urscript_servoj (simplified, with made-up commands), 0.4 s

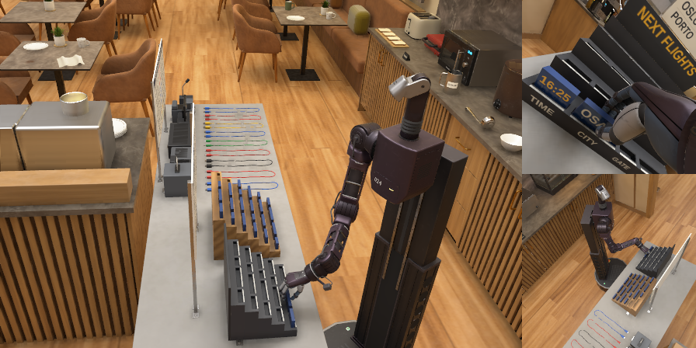R joints 6 1 -36 81 -45 -66 76, 464 -54 61, 22 -10 -97, 86 -45 24, 20, tips 13 23 104, 20 56 106, 6 55 105, -8 33 53, -18 33 47. Torso joints 905. Base. Camera 1283 876 1379, -49 -68 -54, -83 56 4
servoj([0.1043, 0.0168, -0.6275, 1.4097, -0.7798, -1.1479, 1.3333])
rq_move(193)
set_thumb([0.013, 0.023, 0.104])
set_index([0.020, 0.056, 0.106])
set_middle([0.006, 0.055, 0.105])
set_ring([-0.008, 0.033, 0.053])
set_little([-0.018, 0.033, 0.047])
set_torso([0.905])
set_base([0.000, 0.000, 0.0000])

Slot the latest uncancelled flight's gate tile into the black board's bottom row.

servoj([0.0794, 0.0317, -0.6176, 1.5473, -0.7497, -1.2201, 1.2451])
rq_move(192)
set_thumb([0.013, 0.024, 0.104])
set_index([0.020, 0.056, 0.105])
set_ring([-0.008, 0.033, 0.055])
set_little([-0.018, 0.033, 0.049])
